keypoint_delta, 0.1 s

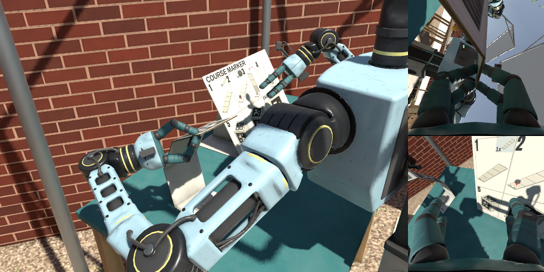R 182 354 950, -76 64 -12, 14 33 93, 112, tips 19 -66 131, 19 66 131, -19 66 131, -19 -66 131. L -36 329 618, 95 -20 24, -30 -84 45, 0, tips 18 11 127, 19 -2 124, -19 -6 126, -19 6 126. Base. Camera 578, -2 47 88, 100 5 0

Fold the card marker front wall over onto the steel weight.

R500500500500500500500500500 L514508485510528489504532494t500483491i500526475m500529477r500471478 B500500500
